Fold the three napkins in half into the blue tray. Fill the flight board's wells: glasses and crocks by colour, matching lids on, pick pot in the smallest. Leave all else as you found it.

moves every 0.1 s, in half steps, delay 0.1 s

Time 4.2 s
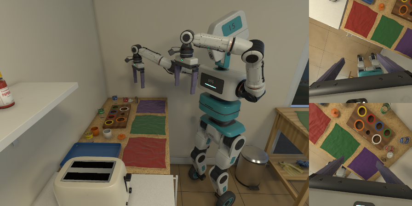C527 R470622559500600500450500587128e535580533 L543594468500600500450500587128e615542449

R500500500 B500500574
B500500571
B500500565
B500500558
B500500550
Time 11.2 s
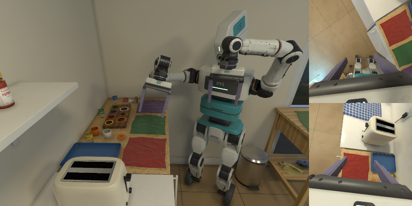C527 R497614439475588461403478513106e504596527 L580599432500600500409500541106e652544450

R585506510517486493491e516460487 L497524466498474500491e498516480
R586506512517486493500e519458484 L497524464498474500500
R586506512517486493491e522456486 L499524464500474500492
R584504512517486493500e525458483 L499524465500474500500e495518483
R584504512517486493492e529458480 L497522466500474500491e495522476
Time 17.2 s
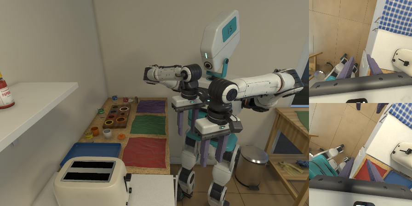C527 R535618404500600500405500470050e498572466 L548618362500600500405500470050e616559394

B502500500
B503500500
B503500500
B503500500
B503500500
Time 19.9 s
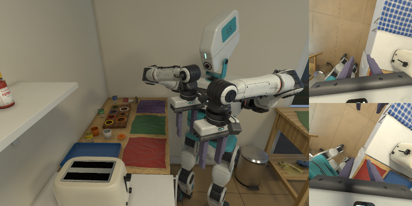C527 R533618403500600500405500470050e497572465 L547618360500600500405500470050e615559392

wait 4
B498500500
B496500500
B494500500
hold
B502500499
B503500494
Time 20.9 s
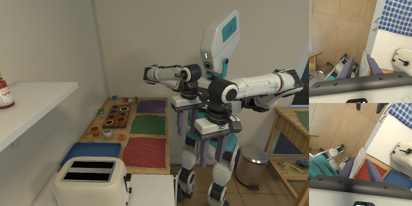C527 R535618404500600500405500470050e498572466 L548618362500600500405500470050e616559394

B501500484
B498500474
L499496504 B497500465
R498500502 B496500456
L498502500 B496500448
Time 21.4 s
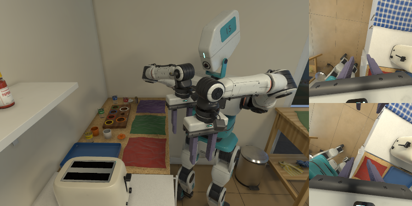C527 R528618409500600500403500477050e496572473 L538618365500600500403500477050e608559393

B496500441
L498500502 B496500435
B495501430
R498500500 B494501426
B494500423
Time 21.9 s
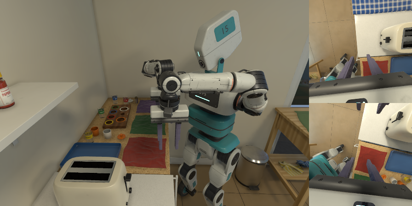C527 R511618429500600500400500500050e495572499 L510618384500600500400500500050e585559395

B495500422
B495501421
R500500500 B494501422
B494500424
B495500428
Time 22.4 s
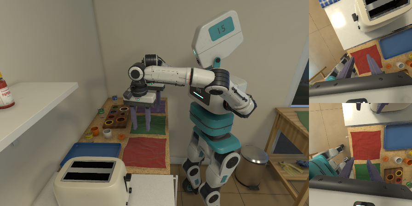C527 R496618460500600500405500530050e502572532 L483619417500600500405500530050e557559405

B496500432
B496500438
R502500498 B496500445
B496501452
B497501460
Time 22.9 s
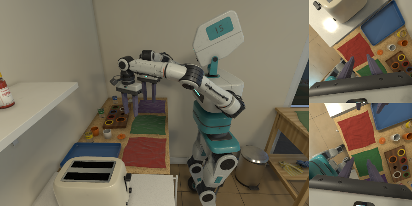C527 R492618488500600500415500553050e516572556 L469618450500600500415500553050e537559420

B498500469
R500500498 L500500498 B499500479
L500500498 B499500489
R499500496 L501500496 B500500495
B500500491
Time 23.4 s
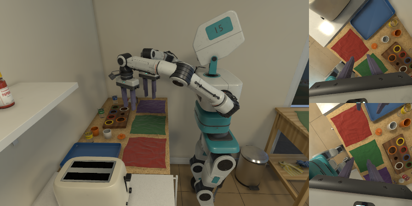C527 R493618500500600500421500562050e524572565 L465618464500600500421500562050e530559427

B501500481
R501500504 B502500470
L499500504 B502499460
R498500502 B502499451
B503500443
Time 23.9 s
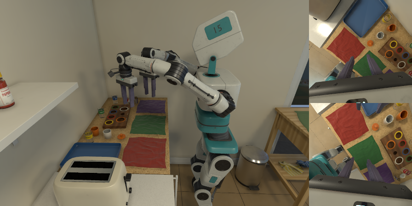C527 R493618509500600500427500568050e529572571 L462618476500600500427500569050e523559433

R500500502 L500500502 B503500436
B504500430
L500500502 B504500426
R500500502 B504500424
B504500423
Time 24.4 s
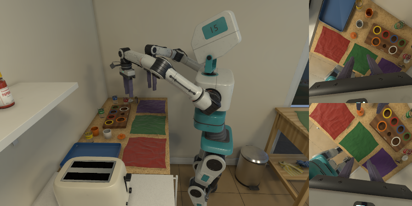C527 R496618537500600500447500585050e547572588 L459618513500600500447500585050e507559456

B504500423
B503499424
B503499427
B504500432
B504500438
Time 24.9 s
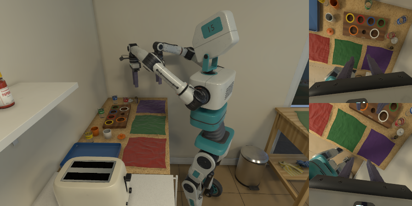C527 R510618568500600500473500596050e573572602 L467618556500600500474500596050e497559487

B503500445
B502500454
B501500463
R499500496 B501500472
L498500498 B501500483
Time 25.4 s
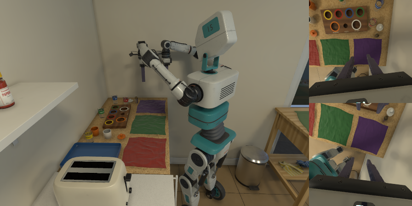C527 R524618585500600500493500600050e593572606 L479618582500600500493500600050e495559509

R498500498 L497500496 B501500493
hold
hold
hold
hold
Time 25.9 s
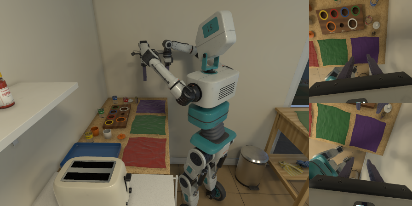C527 R526618587500600500496500600050e595572606 L481618585500600500496500600050e494559512

R496516503499502506500 L497516507499502506500
R491534506500504512500 L492534512500504512500e495510505
R490550510501506516500 L489550518501506516500e489518506
R485558509500508518500 L487558519500508518500
R485562507500508518500 L487560519500508518500
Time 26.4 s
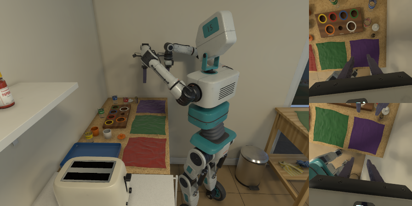C527 R524625589493600501499499600050e599575611 L480625588492600501499499600050e493561513

R485562509500506518500 L487562519501506518500
R485562509500506518500 L487562519501506516500e489526514
R487562509501506516500 L487564517501506514500
R487562507500504512500 L487564515500504512500
R487564507500504510500e511530512 L488562512500504512500e495528517
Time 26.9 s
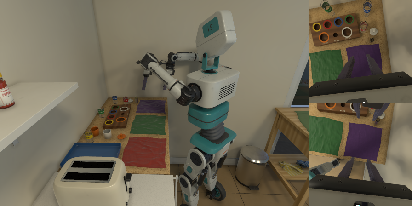C527 R520642591476597502506499600050e606585618 L476642593476597502506500600050e492567517

R489564506500504508500e508528511 L490562512500504510500e489538514
R491564504499502506500e502532508 L492564510
R489564504e497530505 L491564506500502502500
R491564504 L491564506
R490566502 L491566504
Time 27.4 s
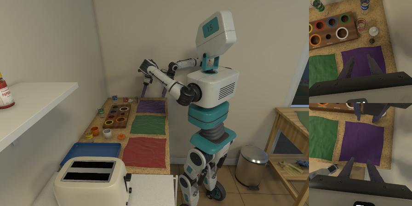C527 R517660592470595502508500600050e606594621 L473660596470595502508501600050e490576522

R490566502 L491566504e485548509
R490564502 L491564504e485552509
R490562502 L488562502e493540507
R494550501 L492550502
R496532501 L496534499
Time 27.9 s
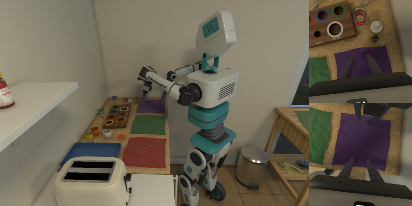C527 R514678593470595502508500600050e603603620 L471678597470595502509501600050e488588525

R498516500 L498516498
hold
hold
hold
hold
R500504500 L498502502
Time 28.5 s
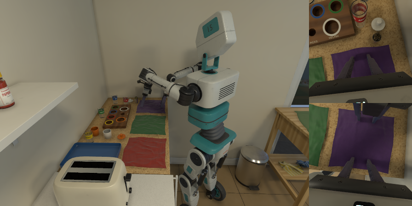C527 R514683593470595502508500600050e603606620 L470683597470595502509500600050e487590525

R500508498 L498508502
R500510498 L500510502
R500510498 L500510502
R500510498 L500508502
R500512498
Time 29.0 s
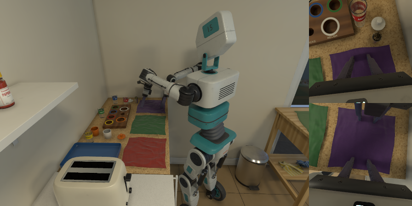C527 R514684593469595503508500600050e602607620 L470685597470595502509500600050e488592526

hold
R500510498 L500504500
L500506500
R500508498500500500491 L500506500500500500492
hold
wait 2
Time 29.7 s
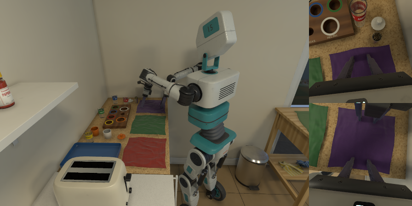C527 R514684593469595503508500600049e602607620 L470685597469595503509500600050e488592526

hold
hold
R502508502500500500496 L500508500500500500495
hold
R502508502500502498492 L500506500500500498493
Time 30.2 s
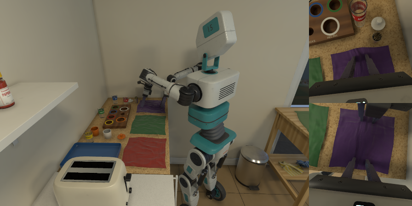C527 R514684592468595503508500600038e602607620 L470685597469595503508500600038e488592526

R500510502
R500510502500500498495 L500506500500500500495
hold
R502510500500500500493 L500508502500500500493
hold
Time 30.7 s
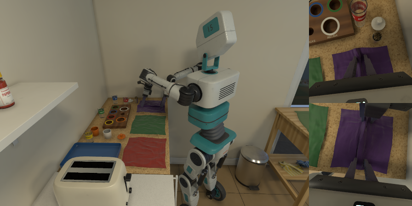C527 R514684593469595503508500600021e602607620 L470685597469595503508500600021e488592526

R502510502500500498495 L500508500500500498494
hold
R502510502500500498493 L500508500500500500495
hold
R502510502500500498496 L501508504500500500495
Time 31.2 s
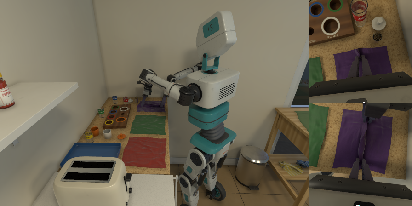C527 R514684592468595503508500600011e602607620 L470685597469595503508500600011e488592526

hold
R502508502500500498495 L501508504
hold
R502510500
hold
L501506504
hold
L501508504
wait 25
R502510502
hold
hold
hold
hold
hold
hold
hold
hold
hold
hold
hold
hold
hold
hold
hold
hold
hold
hold
hold
R502500502 L501498504
R502490502 L501488504
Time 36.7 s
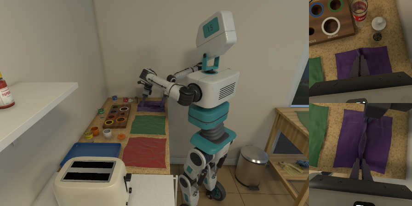C527 R514684593469595503508500600009e602607620 L470685597469595502508500600003e488592526

R500476500 L500474500500500500495
R500464498 L500464498
R502462500 L500460500
R500464500 L500464500
R500464500 L500464500
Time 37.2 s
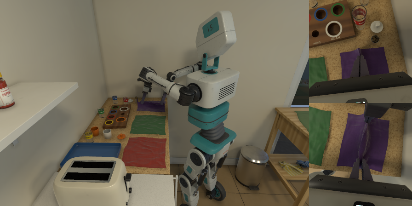C527 R514678593469595503508500600009e603604620 L470678597469595502508500600002e488588525

R500464500 L500464500
R500464498 L500464498
R500464500e500478498 L500464498
R500464498e504476499 L500464498
R500464498e504480499 L500462498
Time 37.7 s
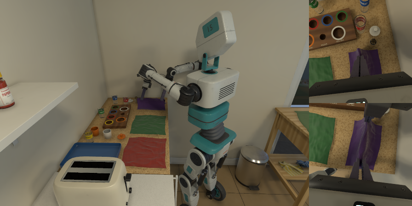C527 R514667592469595503508500600009e603598620 L470668597469595502508500600002e488583523

R500464498e502480498 L500464498
R500464498 L500464498
R500464498 L500464498
R500464498 L500464498
R499464496 L500464498
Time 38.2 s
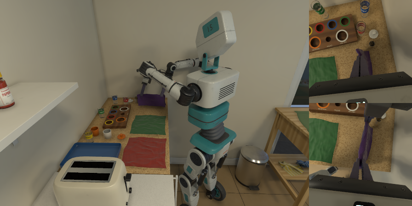C527 R514657592469595503508500600009e604593619 L470657596469595502508500600002e488578521

R501466496 L499466496
R499464496 L499464496
R499462496 L499464496
R499464496 L499464496
R499466496 L499464496
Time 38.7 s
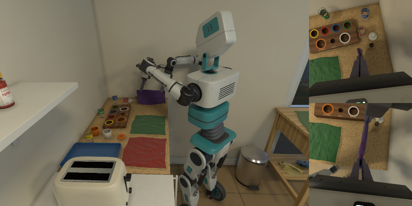C527 R514647591469595503508500600009e603589618 L470647596469595502508500600002e489574519

R500474498 L501472496
R500482498 L502482498
L500492500
R500498500
hold
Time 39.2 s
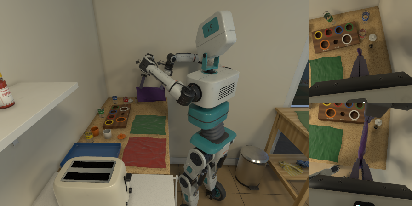C527 R514641590469595503508500600009e603586617 L470641595469595502508500600002e490572518

hold
L500500500
hold
hold
hold
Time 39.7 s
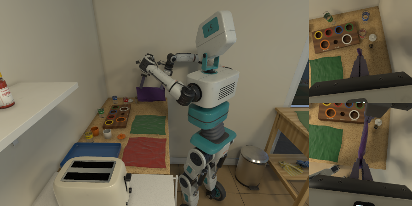C527 R514641590469595503508500600009e603586617 L470641595469595502508500600002e490572518

hold
hold
hold
hold
hold
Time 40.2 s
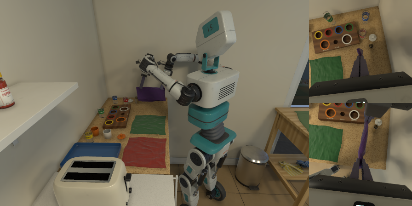C527 R514641590469595503508500600009e603586617 L470641595469595502508500600002e490572518

hold
hold
hold
hold
hold
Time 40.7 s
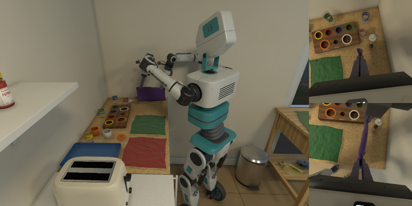C527 R514641590469595503508500600009e603586617 L470641595469595502508500600002e490572518

hold
hold
hold
B498500500
B490500500
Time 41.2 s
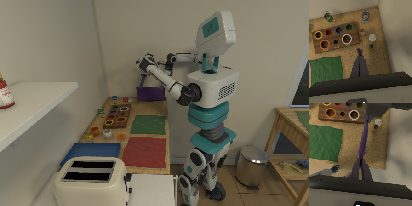C527 R514641590469595503508500600009e603586617 L470641595469595502508500600002e490572518

B477500500
B464500500
B453500500
B445500500
B441500500
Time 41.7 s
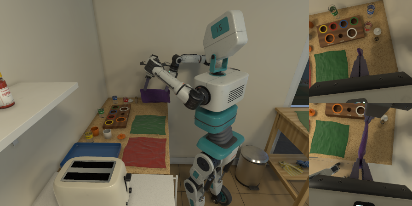C527 R525641576469595503508500600009e612586606 L481641581469595502508500600002e499572507

B441500501
B445500501
B453500500
B463500500
B476500500
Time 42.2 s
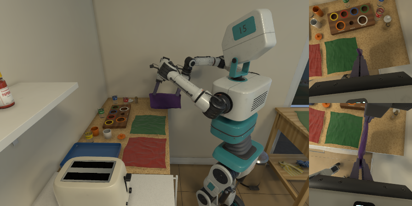C527 R544641553469595503508499600009e632586582 L500640557469595503508500600002e518572483

B490500500
B498500505
B498500516
L500502500500500498500 B494500529
R501496494 L501498494 B490500541
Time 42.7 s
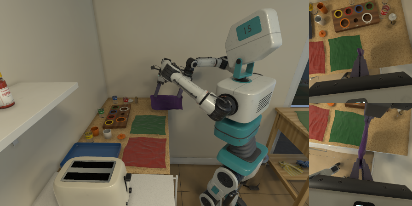C527 R544641547469595501505500600009e634586577 L500641550469595501505501600002e522572475

L499498494 B488499551
B486499559
B484499566
R500500498 L500498498 B483499571
B482499574
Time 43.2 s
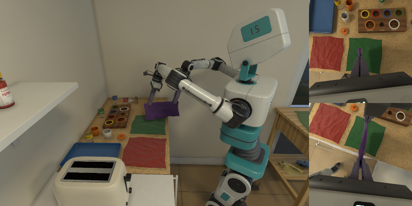C527 R533641520470595495483500598009e615586570 L490641513470595495483500599002e527572447

B482499575
R500500500 B483499573
B484499569
B485499564
R500500502498500500500 B487499557
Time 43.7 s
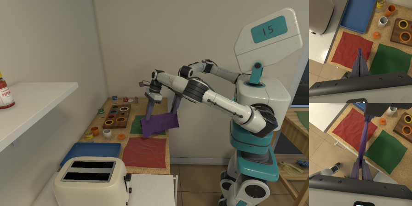C527 R528641484472595487456500590009e593586554 L488641465473595487456500590002e542572412

B489499548
B492500538
L501500504498500500500 B494500526
B497500513
R501500504 L499500504
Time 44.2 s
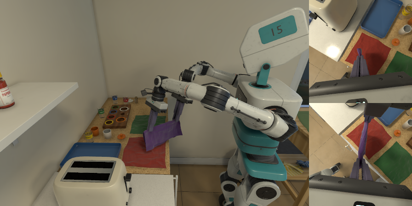C527 R530641464475595482443500582009e582586543 L493641440475595482443500582002e556572394

hold
hold
R500500500
hold
hold
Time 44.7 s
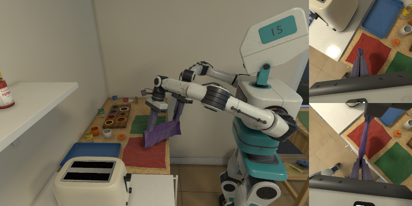C527 R530641465475595482443500582009e582586543 L493641441475595482443501582002e556572394

hold
B503500500
B513500501
B526500502
B540500503
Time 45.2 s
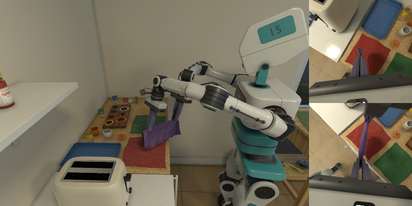C527 R527640465474595482443500582009e579586543 L490640441474595482443500582002e554572394

B550500504
B556500504
B559500504
B560500504
B556501504
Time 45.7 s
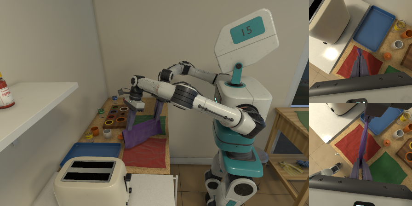C527 R497641469475595482442500581009e551586548 L461641445475595482442500581002e528572398

B549501504
B539500503
B527500502
B513500501
hold
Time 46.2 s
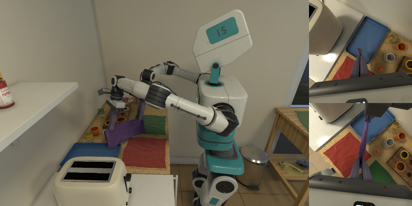C527 R475641472476595481441501581009e526586551 L438641447476595481441501581002e505572402

hold
hold
hold
hold
hold
